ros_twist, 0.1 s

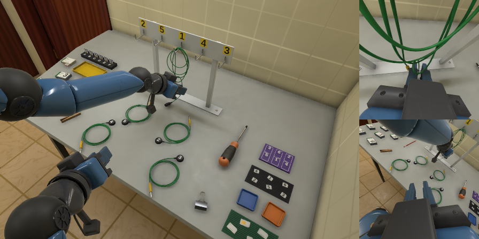R 376 96 974, 67 51 -54, 74 -51 43, 22. L 777 186 870, 78 -8 -62, -10 -100 0, 13. Camera 269 -224 1424, 52 42 -74, 65 -76 2

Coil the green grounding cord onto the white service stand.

right_twist: {linear: {x: 0.000, y: 0.000, z: 0.000}, angular: {x: 0.00, y: 0.00, z: 0.00}}
right_gripper: {position: 0.022}
left_twist: {linear: {x: 0.000, y: 0.000, z: 0.000}, angular: {x: 0.00, y: 0.00, z: 0.00}}
left_gripper: {position: 0.001}
